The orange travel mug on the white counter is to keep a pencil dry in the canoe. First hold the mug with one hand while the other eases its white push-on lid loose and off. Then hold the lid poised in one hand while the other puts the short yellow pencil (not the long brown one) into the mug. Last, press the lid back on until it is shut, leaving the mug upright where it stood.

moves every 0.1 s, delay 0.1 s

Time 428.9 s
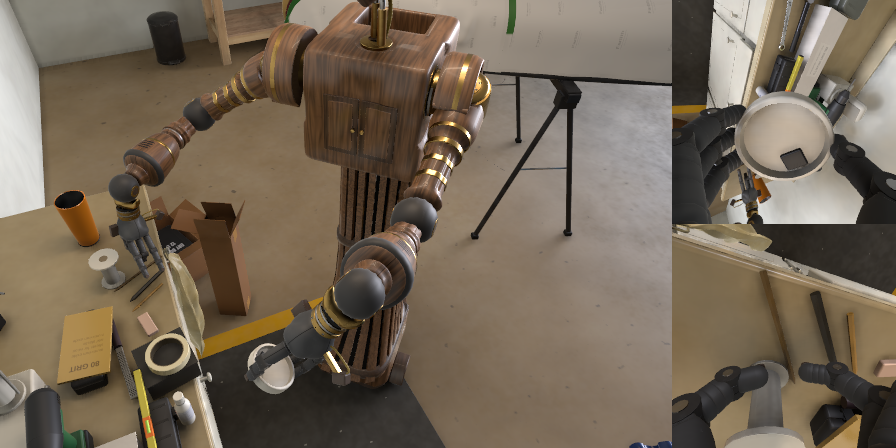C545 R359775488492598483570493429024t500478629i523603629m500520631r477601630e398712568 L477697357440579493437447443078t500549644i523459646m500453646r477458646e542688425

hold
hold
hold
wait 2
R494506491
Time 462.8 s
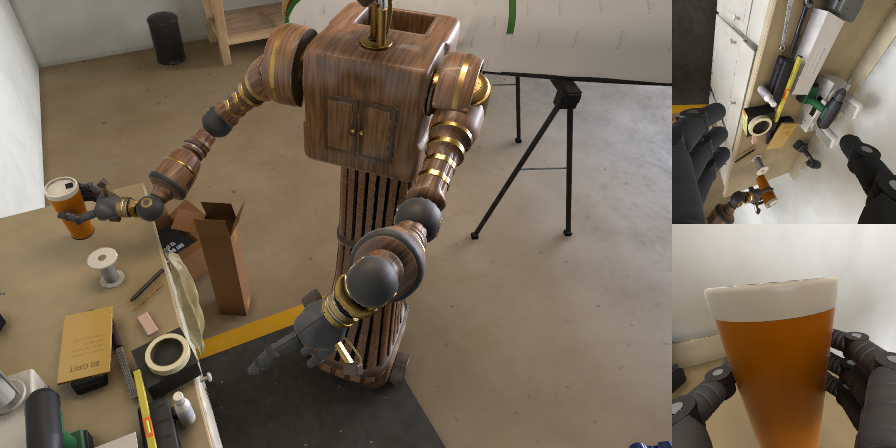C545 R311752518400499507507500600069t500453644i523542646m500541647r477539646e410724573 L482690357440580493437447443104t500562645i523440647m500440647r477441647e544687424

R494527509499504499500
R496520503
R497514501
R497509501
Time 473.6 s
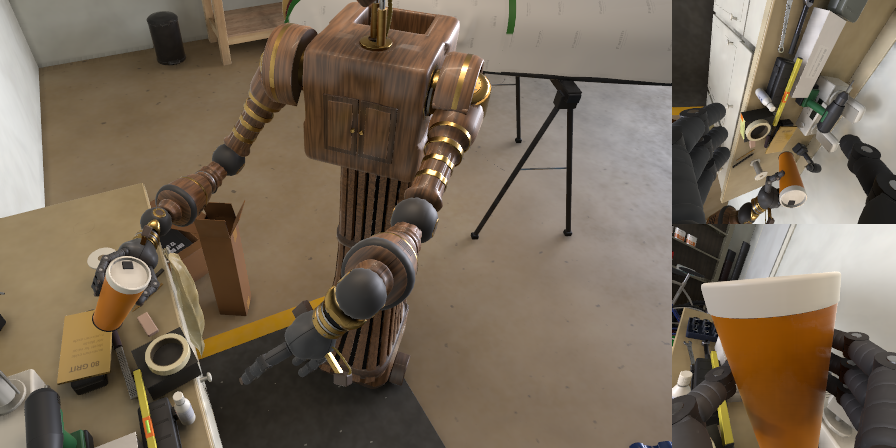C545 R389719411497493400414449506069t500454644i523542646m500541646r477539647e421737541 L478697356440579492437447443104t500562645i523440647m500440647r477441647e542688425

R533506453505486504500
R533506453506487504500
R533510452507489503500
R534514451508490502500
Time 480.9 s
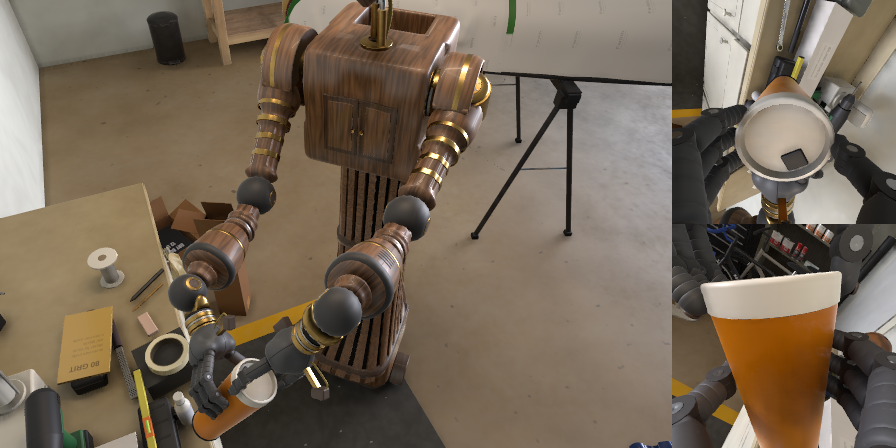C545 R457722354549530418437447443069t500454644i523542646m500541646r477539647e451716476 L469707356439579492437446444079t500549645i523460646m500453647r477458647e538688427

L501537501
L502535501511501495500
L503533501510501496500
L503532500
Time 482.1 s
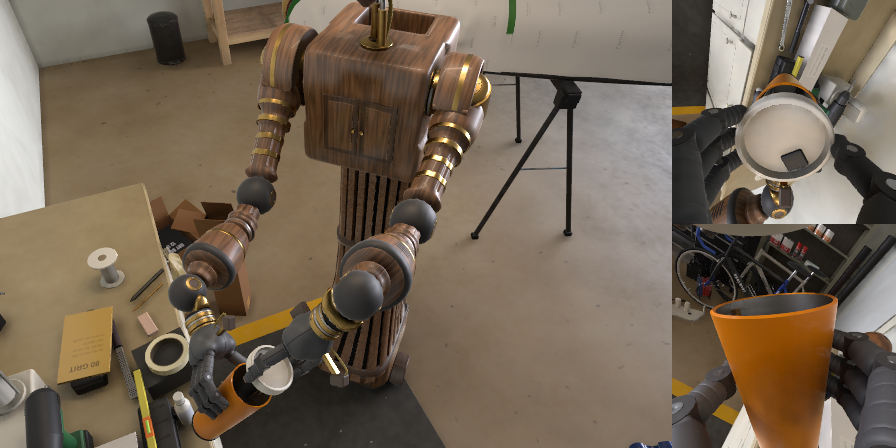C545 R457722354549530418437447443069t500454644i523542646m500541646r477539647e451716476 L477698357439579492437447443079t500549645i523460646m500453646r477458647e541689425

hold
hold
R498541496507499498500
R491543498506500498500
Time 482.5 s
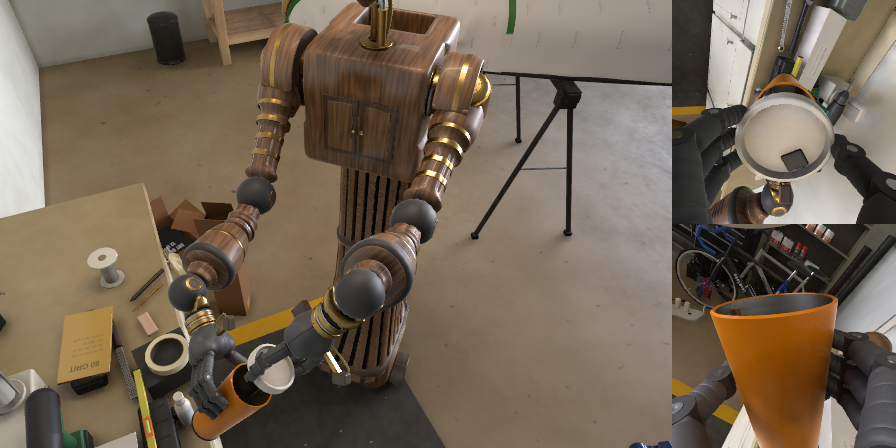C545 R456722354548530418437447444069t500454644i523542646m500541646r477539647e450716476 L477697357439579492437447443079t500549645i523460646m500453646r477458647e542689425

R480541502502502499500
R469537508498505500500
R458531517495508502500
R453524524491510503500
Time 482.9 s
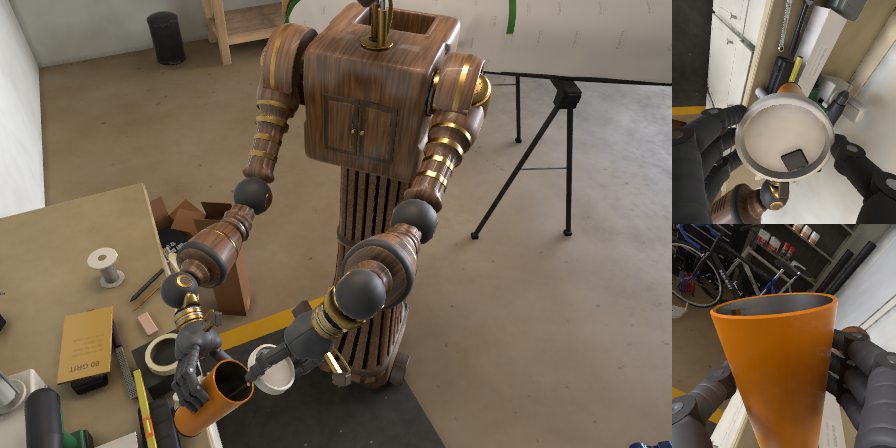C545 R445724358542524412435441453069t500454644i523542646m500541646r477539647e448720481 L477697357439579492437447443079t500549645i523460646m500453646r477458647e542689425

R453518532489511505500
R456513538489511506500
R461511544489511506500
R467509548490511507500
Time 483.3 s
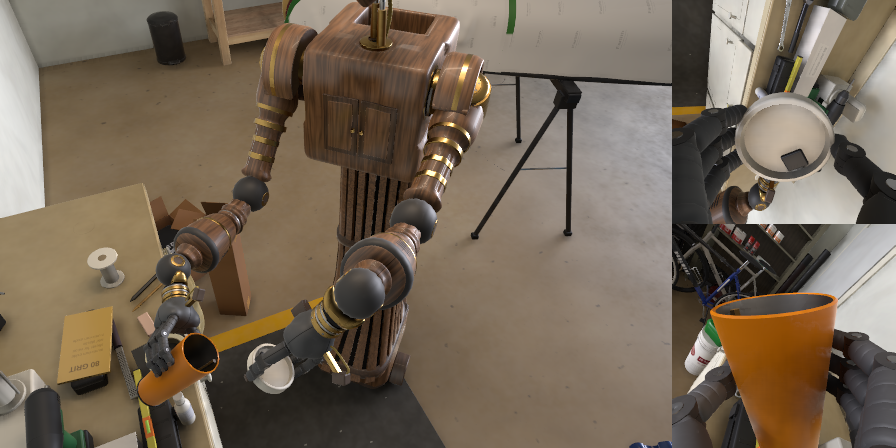C545 R426725375525510404435428476069t500454644i523542646m500541646r477539647e443734500 L477697357439579492437447443079t500549645i523460646m500453646r477458647e542689425

R472512551491511507500
R476513553492511506500 L496528497
R479517555494512506500
R481518556496512506500
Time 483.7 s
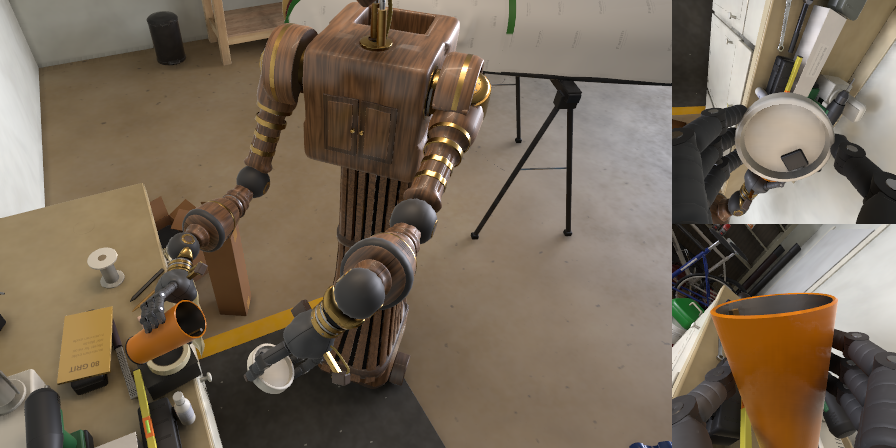C545 R414730403506500400441419497069t500454644i523542646m500541646r477539647e440745533 L477697357439579492437446443079t500549645i523460646m500453646r477458647e542689425

R482519556497512505500
R483519556497513504500
R483520556498515503500
R483519556498515503500
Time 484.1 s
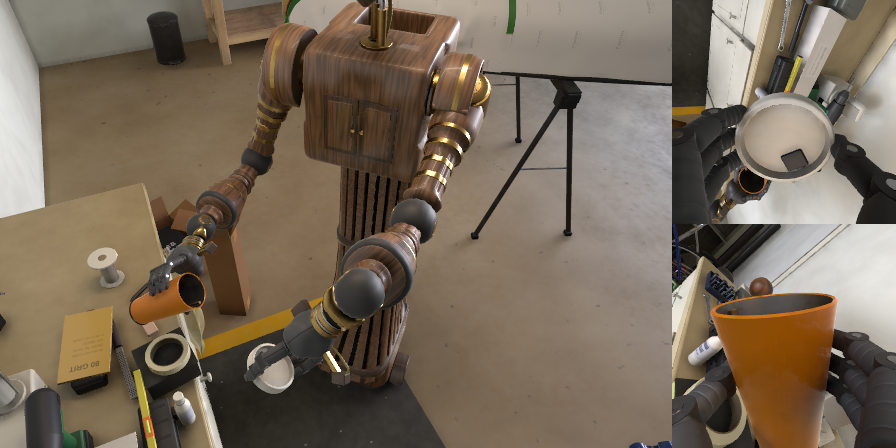C545 R408737429487497401447416510069t500454644i523542646m500541646r477539647e440744561 L477697357439579492437446443079t500549645i523460646m500453646r477458647e542689425

R482517556498515503500
R480518555498516503500
R477519554499517503500
R475517553500518503500
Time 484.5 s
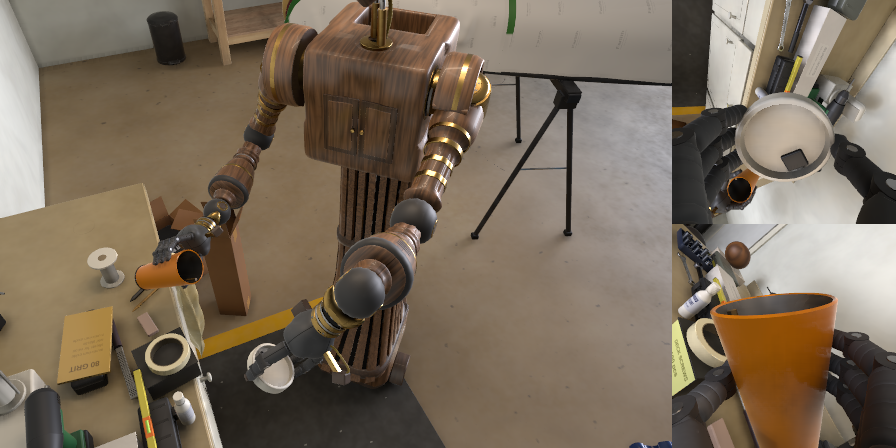C545 R401743454465494406454414522069t500454644i523542646m500541646r477539647e439736584 L477697357439579492437446443079t500549645i523460646m500453646r477458647e542689425

R473517552500518503500
R471518551501517503500
R470518550501517504500
R468518550502517504500
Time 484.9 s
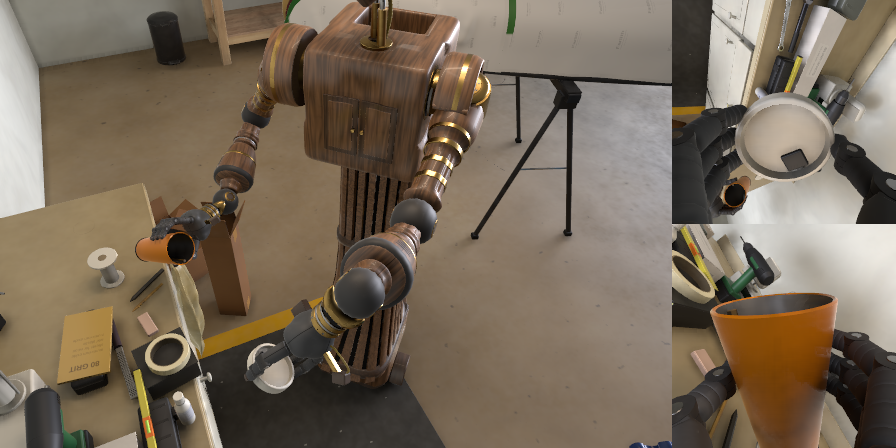C545 R391748475446494416462413530069t500454644i523542646m500541646r477539647e436728595 L477697357439579492437446443079t500549645i523460646m500453646r477458647e542689425

R466518549503516504500
R464518546504516504500
R461519544505515504500
R458520542507514503500
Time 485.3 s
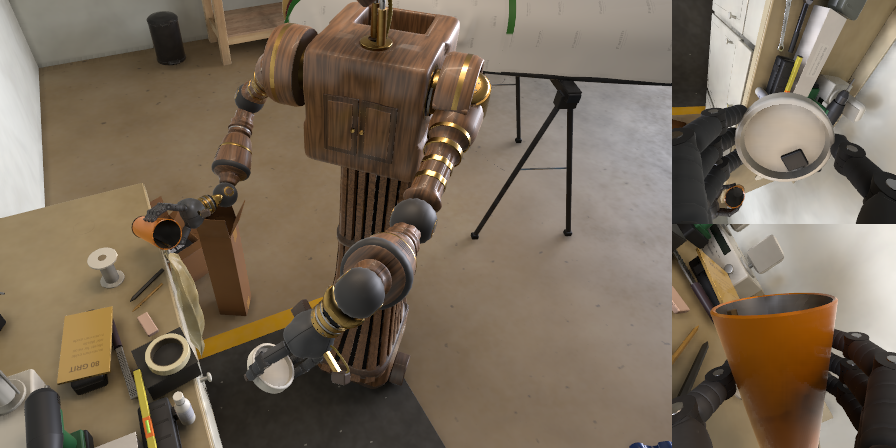C545 R377755497429495429473410534069t500454644i523542646m500541646r477539647e431718603 L477697357439579492437446443079t500549645i523460646m500453646r477458647e542689425

R454521539509513502500
R451521535510513501500
R448520531511513500500
R445519528513512499500
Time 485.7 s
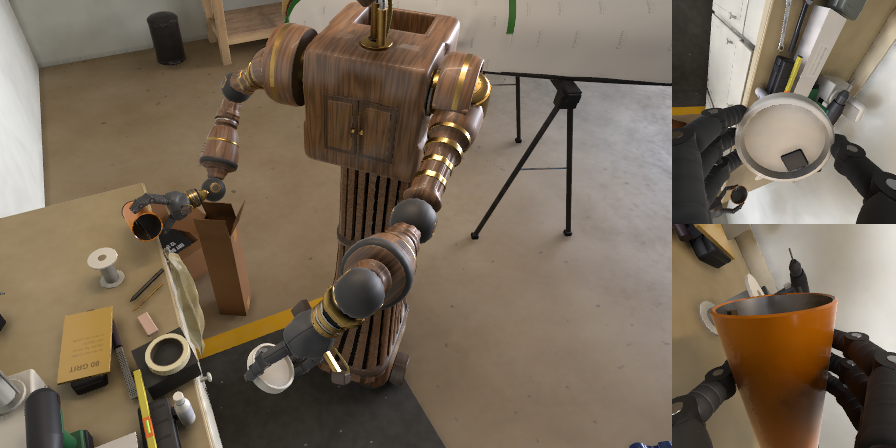C545 R355763516417504444479405524069t500454644i523542646m500541646r477539647e418708604 L477697357439579492437446443079t500549645i523460646m500453646r477458647e542689425

R446516523514511498500
R450514518515510498500
R461511511516509501500
R472509505516507503500
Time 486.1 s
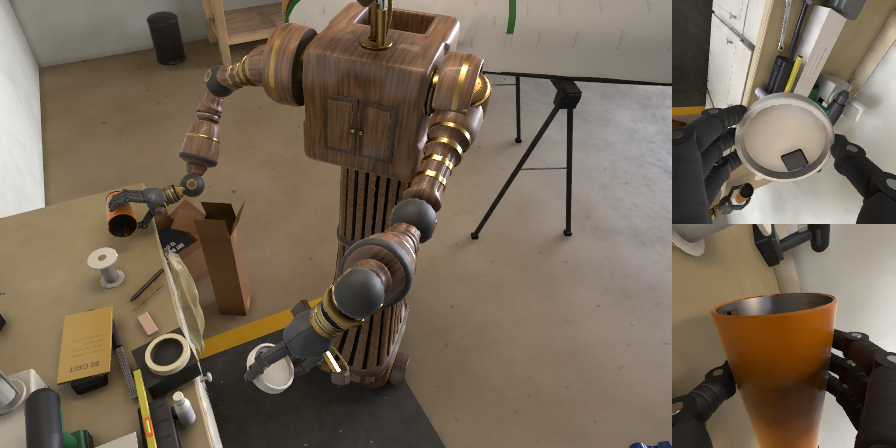C545 R336769524411517458479402506069t500454644i523542646m500541646r477539647e409702599 L477697357439579492437446443079t500549645i523460646m500453646r477458647e542689425

R484508500517505505500
R494506496518503507500
R499505494518501508500
R500505493517501508500
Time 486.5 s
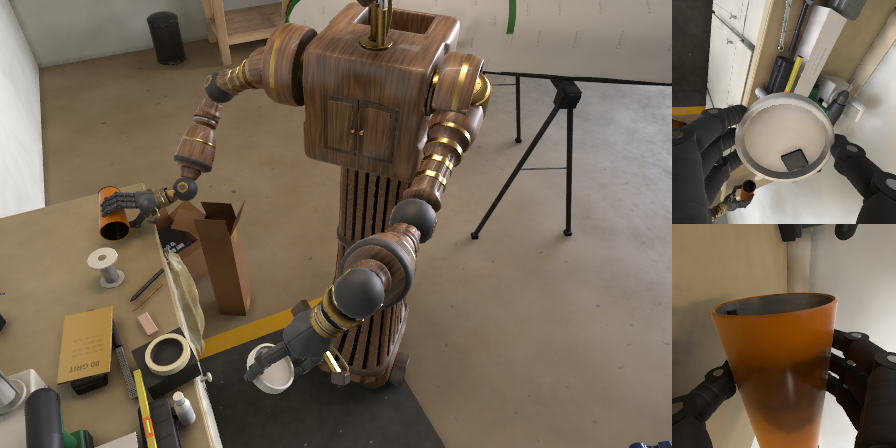C545 R333770524408519465485402484069t500454644i523542646m500541646r477539647e410705597 L477697357439579492437446443079t500549645i523460646m500453646r477458647e542689425

R500505493516501507500
R501504493515501506500
R501503492515500506500
R501503493515500507500
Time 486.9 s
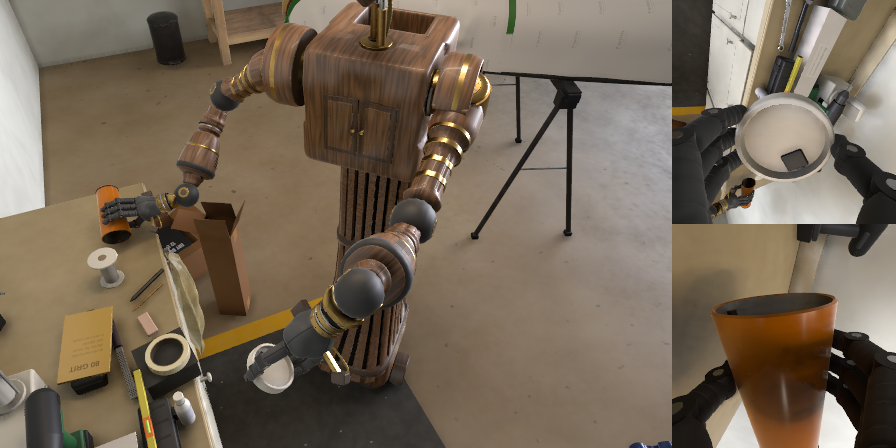C545 R334770520407518470494408462069t500454644i523542646m500541646r477539647e413712595 L477697357439579492437446443079t500549645i523460646m500453646r477458647e542689425

R501502493514501507500
R501503493513501506500
R500502493511501505500
R500502495509501504500
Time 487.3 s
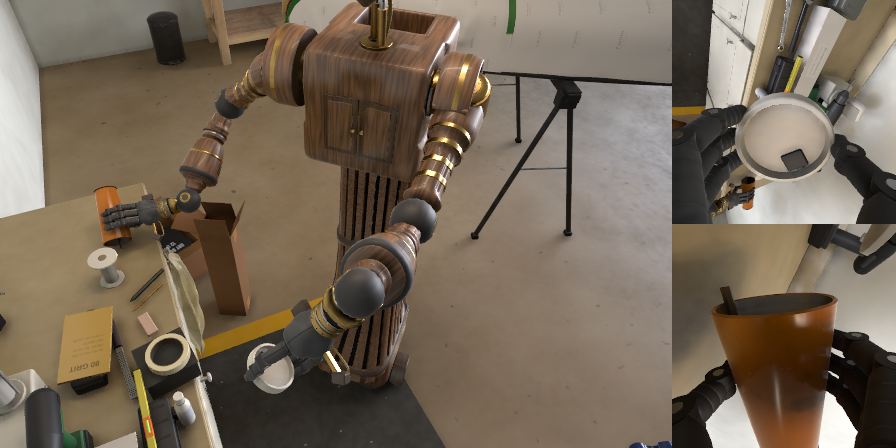C545 R335770517405516474502418442069t500454644i523542646m500541646r477539647e417718592 L477697357439579492437446443079t500549645i523460646m500453646r477458647e542689425

R499502496506500503500
R499502498504500502500
L497527496
R498502500501501501500
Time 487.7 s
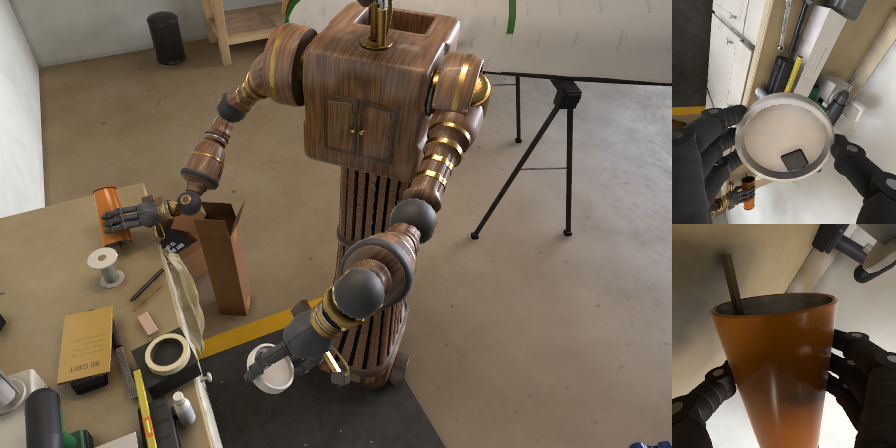C545 R336770516405515474505422437069t500454644i523542646m500541646r477539647e418720591 L477697357439579492437446443079t500549645i523460646m500453646r477458647e542689425

hold
hold
R497503502
R496503505500500501500
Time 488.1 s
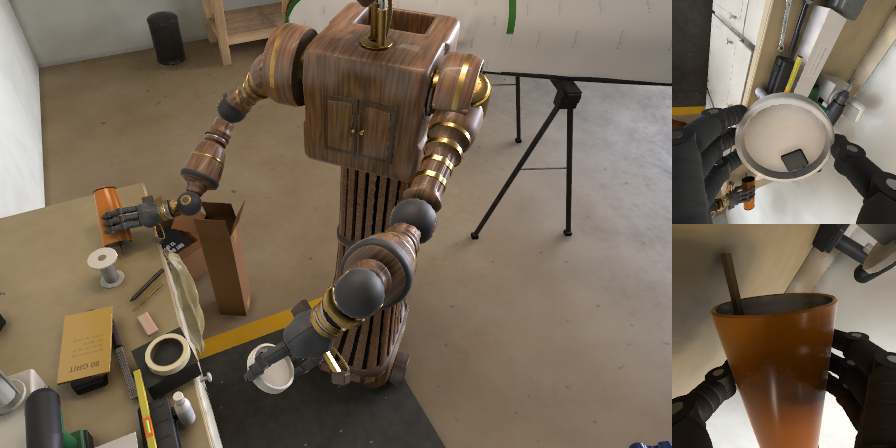C545 R336770516404515475505422437069t500454644i523542646m500541646r477539647e418720591 L477697357439579492437446443079t500549645i523460646m500453646r477458647e542689425

R494503510500499501500
R492503514500499502500
R491503516500499503500
R490503518499499503500
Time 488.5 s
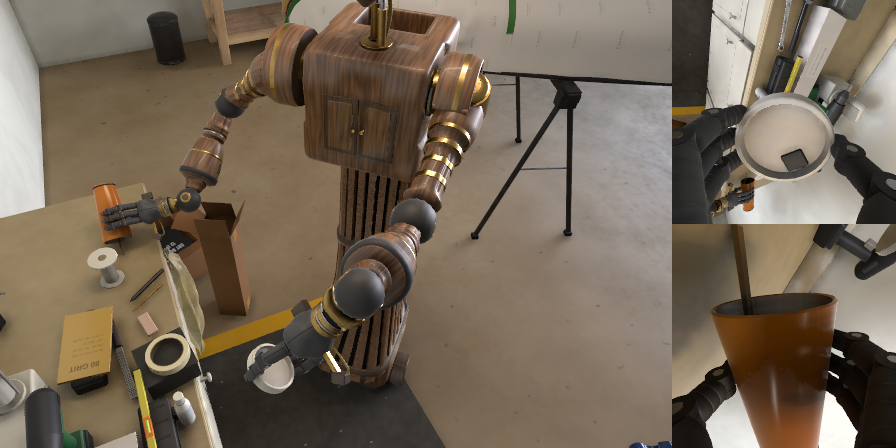C545 R334770520405513473507422437069t500454644i523542646m500541646r477539647e417717593 L477697357439579492437446443079t500549645i523460646m500453646r477458647e542689425

R490503519499499502500
R491503519500499502500
R491503519500499503500
R490503519499499503500
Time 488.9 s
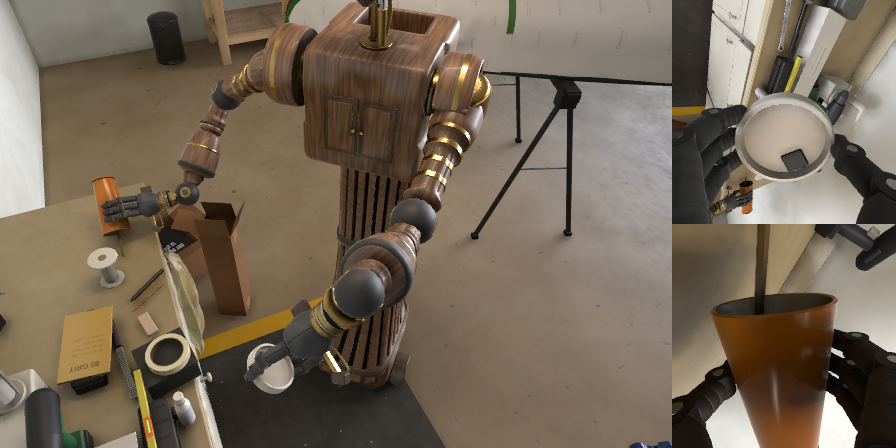C545 R331770529405510470511422439069t500454644i523542646m500541646r477539647e414712596 L477697357439579492437446443079t500549645i523460646m500453646r477458647e542689425

R490504519499499503500
R490504519499499503500
R490503519500499503500
R491503519500499502500
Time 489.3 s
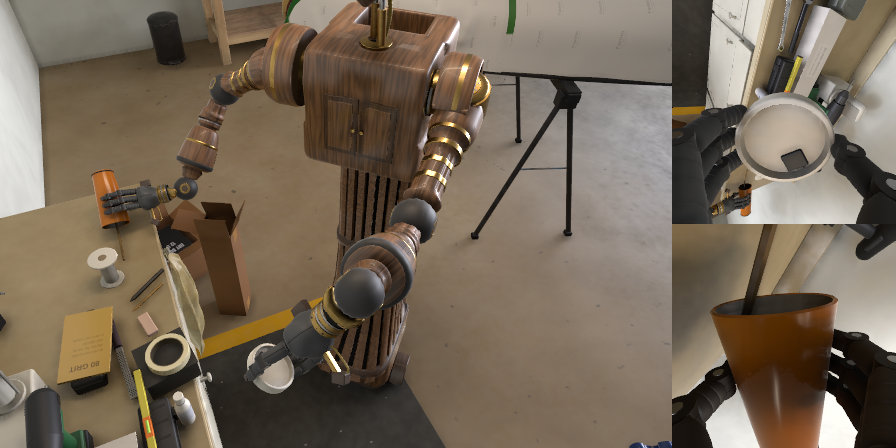C545 R327770537406506467516421440069t500454644i523542646m500541646r477539647e413708598 L477697357439579492437446443079t500549645i523460646m500453646r477458647e542689425

R491503519499498502500
R491503519499498503500
R491503519500499503500
R491503519500499502500
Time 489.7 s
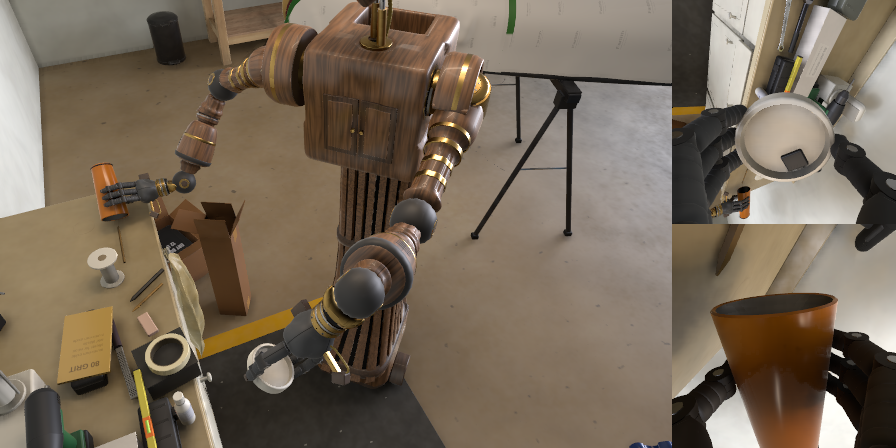C545 R324770545407502464520421442069t500454644i523542646m500541646r477539647e412705600 L477697357439579492437446443079t500549645i523460646m500453646r477458647e542689425

R491503519499499502500
R491503518499499503500
R492504517500499503500
R493503514500499502500
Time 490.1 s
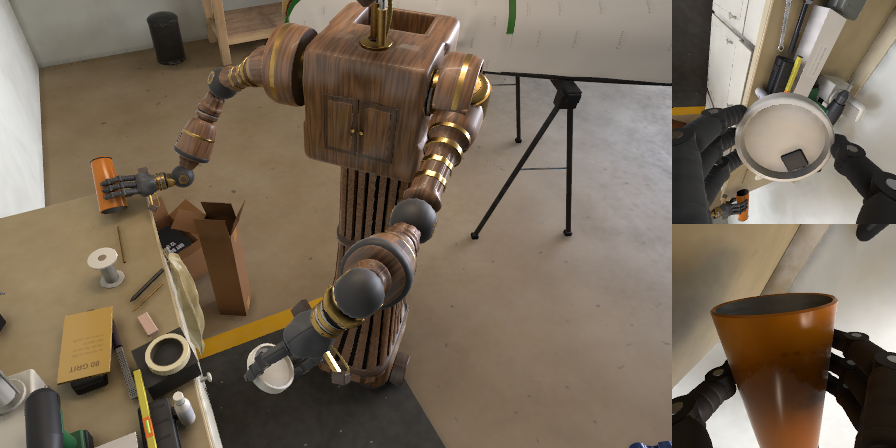C545 R321770554407499462524421443069t500454644i523542646m500541646r477539647e412704601 L477697357439579492437446443079t500549645i523460646m500453646r477458647e542689425

R495503510499499501500
R497503506
hold
hold
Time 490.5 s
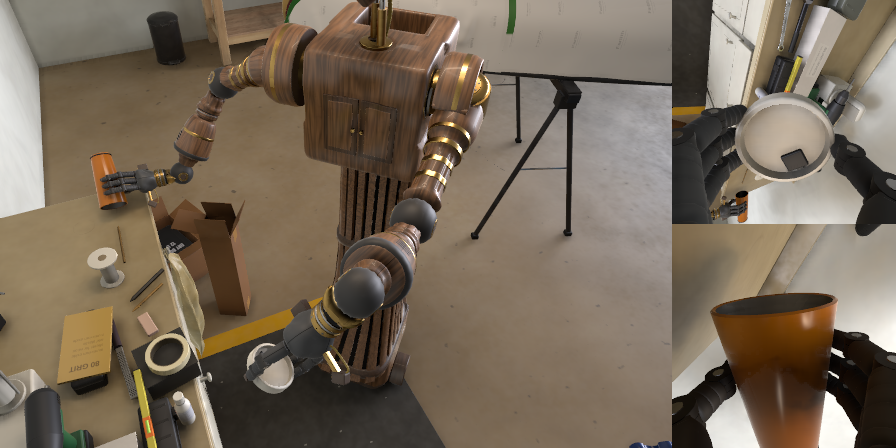C545 R319770558408498461526421444069t500454644i523542646m500541646r477539647e412704601 L477697357439579492437446443079t500549645i523460646m500453646r477458647e542689425

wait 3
R499504500
R499505500
hold
hold
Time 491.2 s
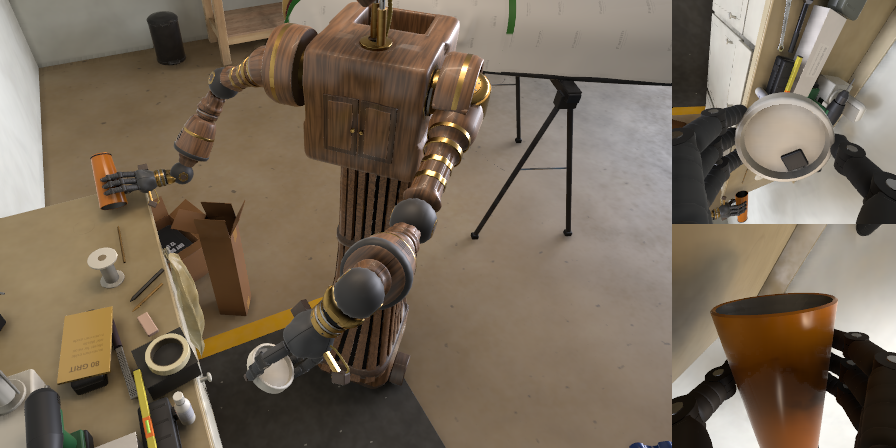C545 R320770558408498461526421444069t500454644i523542646m500541646r477539647e413704601 L477697357439579492437446443079t500549645i523460646m500453646r477458647e542689425

hold
R497500499t500546487i500474495m500474495r500474494
R496497498t500540491i500478497m500478496r500478495
R494494496498500501500t500533494i500481497m500481497r500481496
R494492493494501501500t500527497i500485498m500485498r500485497
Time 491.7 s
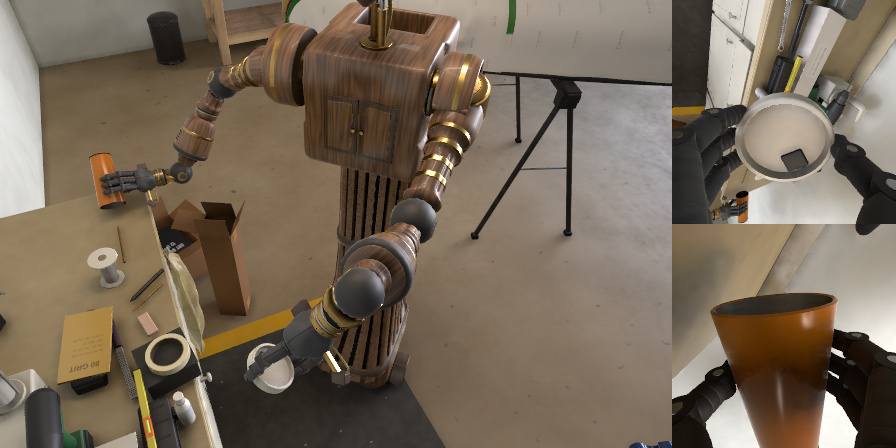C545 R319769557408497461526421444069t500454644i523542647m500541646r477539646e412703601 L477697357439579492437446443079t500549645i523460646m500453646r477458647e542689425

R494491489488503502500t500521499i500488499m500488499r500488498
R495491486482503502500t500519499i500489499m500489499r500489498
R497493484478504502500t500518499i500490499m500490499r500490499
R498495482474504501500t500518499i500491499m500491499r500491499
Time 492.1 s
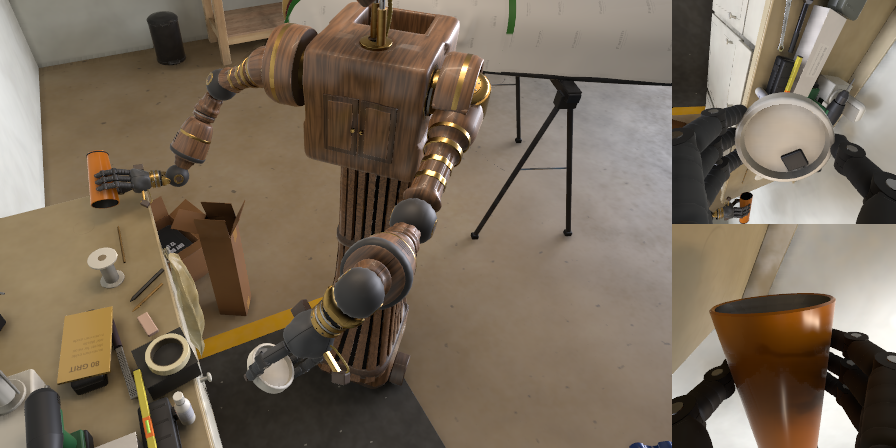C545 R317763552407487466526411462071t500452645i523542647m500540647r477539646e412708598 L477697357439579492437446443079t500549645i523460646m500453646r477458647e542689425

R498496482473503500500t500517499i500492499m500492499r500492499
R497496483473502498500t500516499
R496495484473502496500r500493499
R495494485473502495500
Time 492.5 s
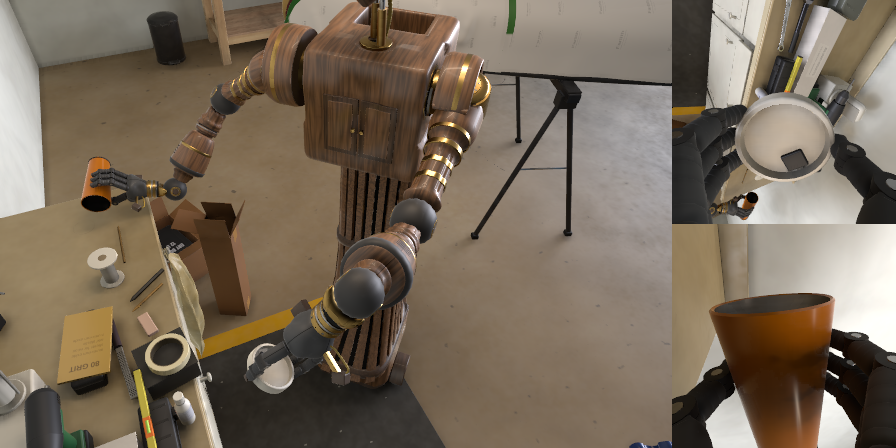C545 R316760546405478476524403495071t500452645i523542646m500540646r477539646e414714593 L477697357439579492437446443079t500549645i523460646m500453646r477458647e542689425

R494493485473501495500t500515499m500493499
R493493486473501495500i500493500
R493493485473501494500
R494493484473501494500t500515500
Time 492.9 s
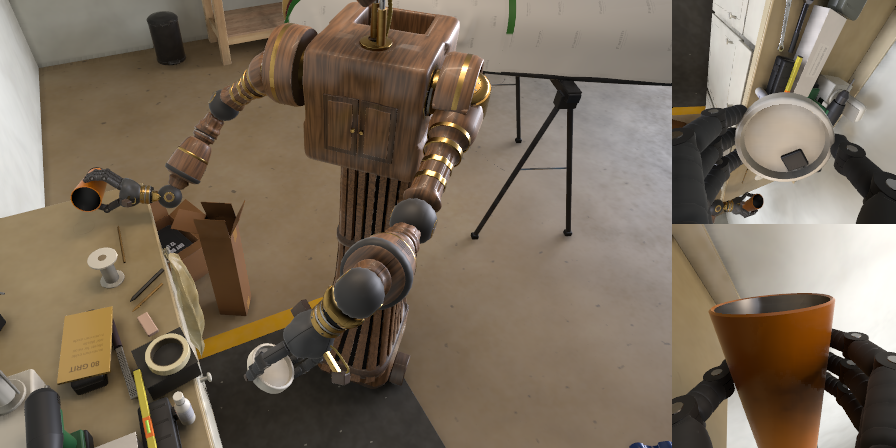C545 R314756540403478488517408535071t500451645i523542646m500540646r477539646e413717588 L477697357439579492437446443079t500549645i523460646m500453646r477458647e542689425

R494493484473501495500
R494493484473502496500
R494494484473502497500
R494496484472502497500
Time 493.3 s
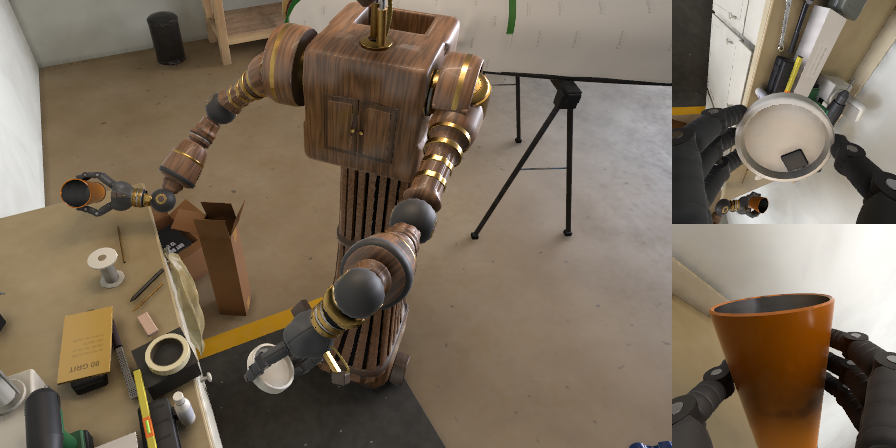C545 R312751532402483497511429569071t500451645i523542647m500540646r477539646e411718584 L477697357439579492437446443079t500549645i523460646m500453646r477458647e542689425

R494498485472502497500
R493501486473503496500
R493504487473502495500
R494507488474502495500
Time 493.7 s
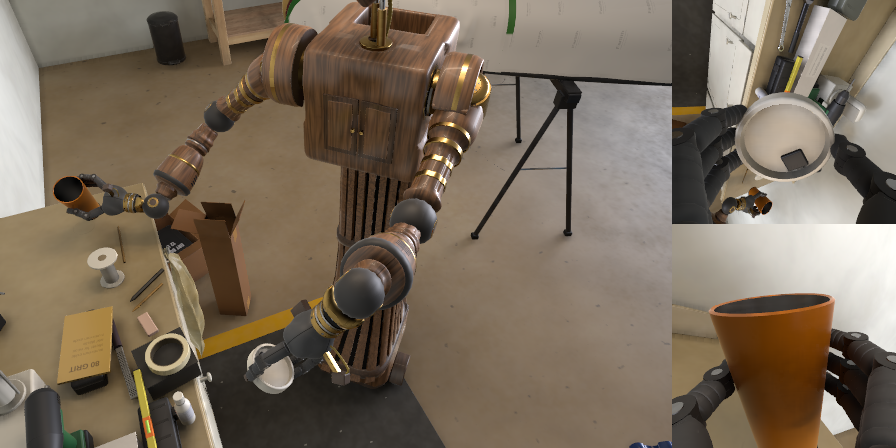C545 R311750525401491507510468594071t500451645i523542647m500540646r477539646e410722576 L477697357439579492437446443079t500549645i523460646m500453646r477458647e542689425

R494512490478502496500
R494517493483501497500
R495521497489501498500
R496521500494501499500
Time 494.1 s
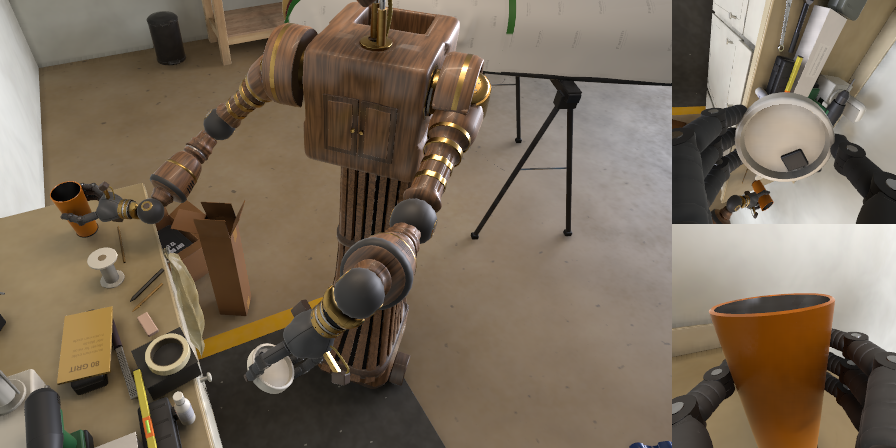C545 R310754520400499510510495599071t500451645i523542647m500540646r477539646e411725572 L477697357439579492437447443079t500549645i523460646m500453646r477458647e542689425

R496517501
R496513501499500501500
R496509502
R497506502
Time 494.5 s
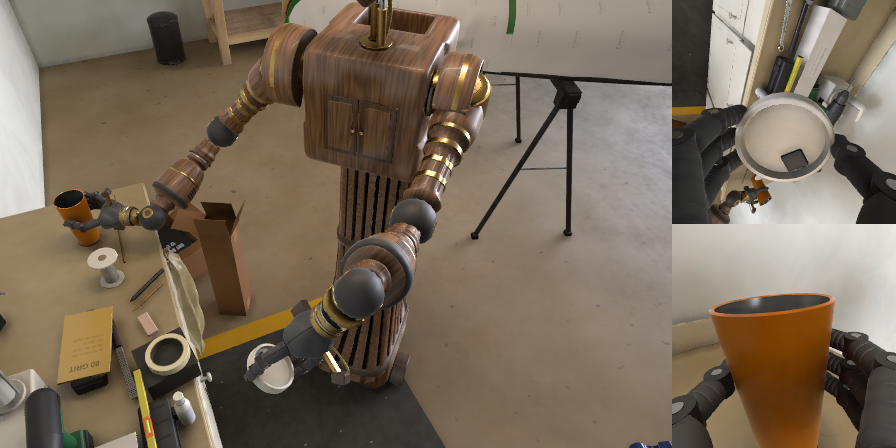C545 R310761520401501510510500599071t500451645i523542647m500541646r477539646e413728568 L477697357439579492437447443079t500549645i523460646m500453646r477458647e542689425

hold
R496504501500501500500
hold
hold
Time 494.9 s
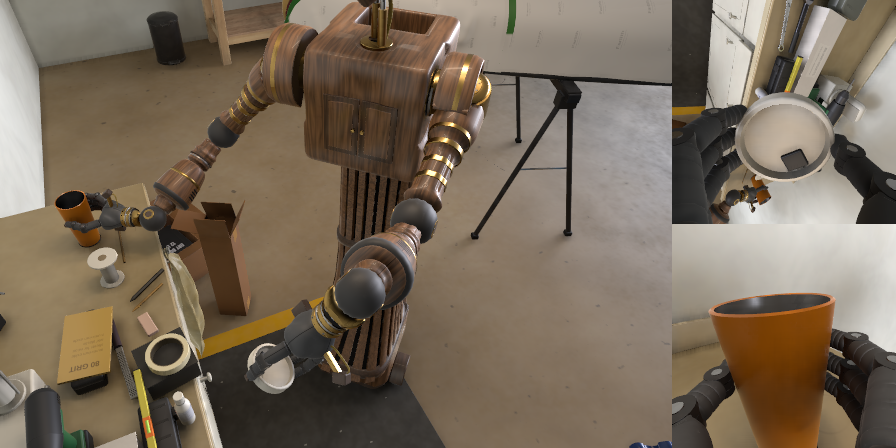C545 R310762520400501510510501600071t500451645i523542647m500541646r477539646e414728568 L477697357439579492437446443079t500549645i523460646m500453646r477458647e542689425

Rt500514499i500495500m500493500r500495500
Rt500508502i500503501m500499502r500501501
Rt500496504i500520502m500507503r500527501
Rt500483503i500540495m500523502r500546494
Rt500473499i500546487m500526500r500550487
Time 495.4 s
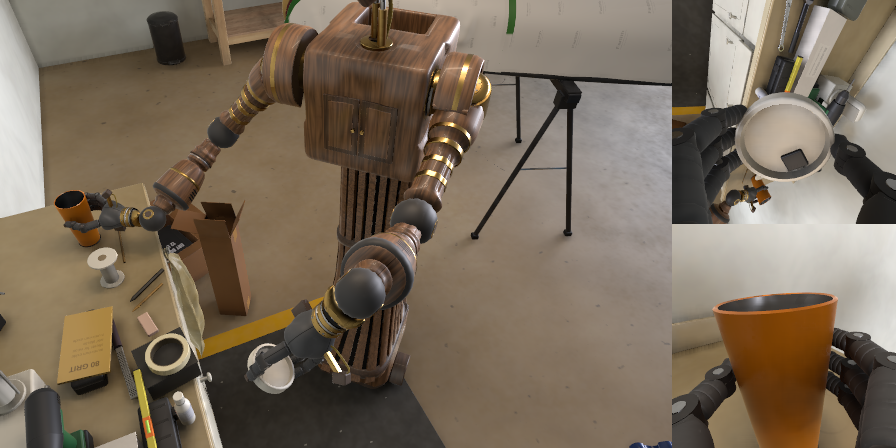C545 R310762520401501510510500599074t500452647i523548648m500544648r477546648e414728568 L477697357439579492437446443079t500549645i523460646m500453646r477458647e542689425

Ri500535485m500520498r500538482
Rt500488497i500521487m500513497r500518488
Rt500493497i500513491r500510492
hold
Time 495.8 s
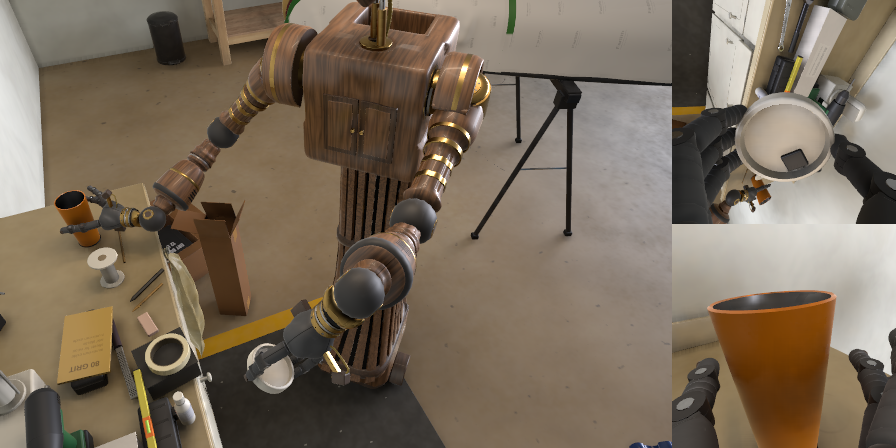C545 R310762520401501510510500599126t500428646i523597633m500571647r477599632e414728568 L477697357439579492437446443079t500549645i523460646m500453646r477458647e542689425

Rt500497499
Rt500502500m500498500
R501501501t500511500m500489500
R508499500t500512500m500488500
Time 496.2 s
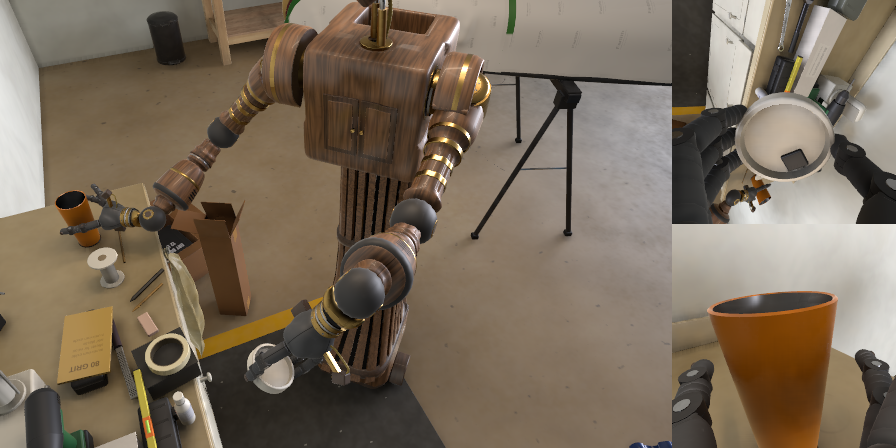C545 R310762520401501510510500599126t500425645i523603629m500573647r477603629e414728568 L477697357439579492437446443079t500549645i523460646m500453646r477458647e542689425

R518495499500500501500t500510499m500489499
R528492497501500501500t500508499m500489499
R534489490505497502500t500507500m500489500
R535487483510493503500t500506500m500488500
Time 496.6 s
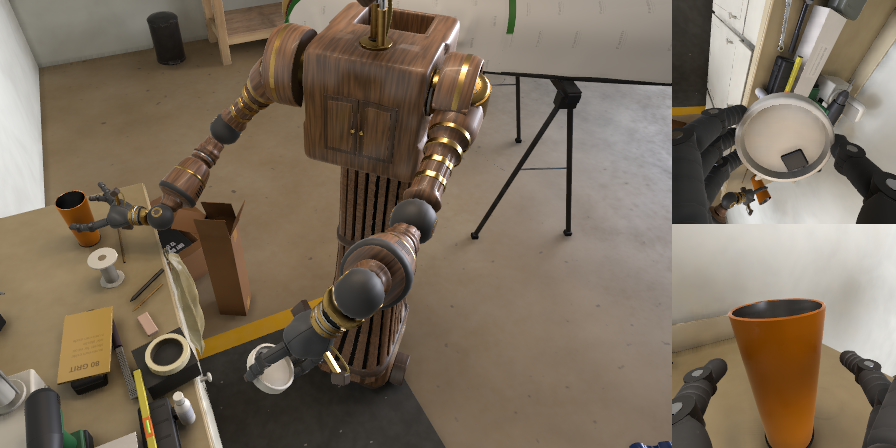C545 R321758518400500509509499600099t500439645i523603629m500556646r477603629e417728575 L477697357439579492437446443079t500549645i523460646m500453646r477458647e542689425

R531485475515489505500t500506500m500487497
R527486468520485507500t500507500m500488493
R523488464523483509500t500508499m500487486
R521489463525483510500t500509499m500488487
